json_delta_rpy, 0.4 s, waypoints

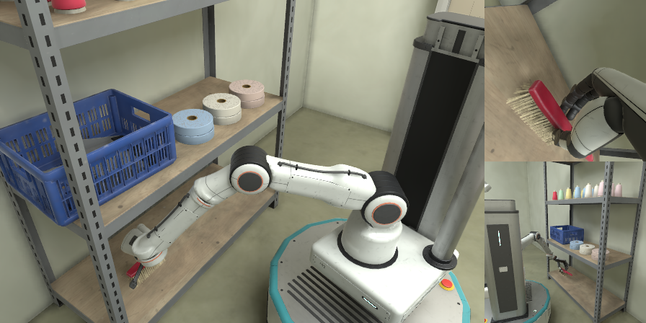R 481 -590 212, -47 -21 -85, 32 -95 6, 30, tips 22 41 176, 30 92 178, 6 93 178, -18 87 173, -39 90 155. Camera 852 365 1294, -54 -63 -56, -77 64 2

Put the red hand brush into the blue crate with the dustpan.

{"arm": {"position": {"x": -3.2, "y": 81.5, "z": 90.0}, "rotation": {"roll": 4.9, "pitch": 0.7, "yaw": 27.7}, "grip": 0.11, "thumb": {"thumb_x": 2.7, "thumb_y": 29.3, "thumb_z": -9.8}, "index": {"index_x": -1.0, "index_y": -19.2, "index_z": -5.9}, "middle": {"middle_x": -0.1, "middle_y": -10.2, "middle_z": -3.7}, "ring": {"ring_x": 0.0, "ring_y": -0.1, "ring_z": 0.0}, "little": {"little_x": -0.1, "little_y": 0.4, "little_z": 0.0}}}
